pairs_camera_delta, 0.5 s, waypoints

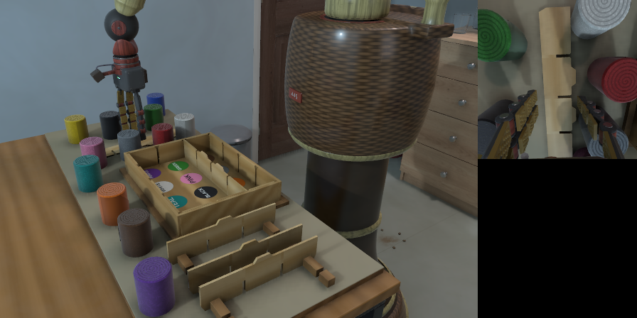R -287 -82 1127, 0 89 45, 63 35 -70, 64. Base. Camera 1257, 0 -89 -45

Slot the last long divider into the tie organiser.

position x=-1 y=+22 z=+11 rotation rx=+0.0 ry=+0.4 rz=+0.3 | base forward=+0 left=+0 turn_left=+0.0
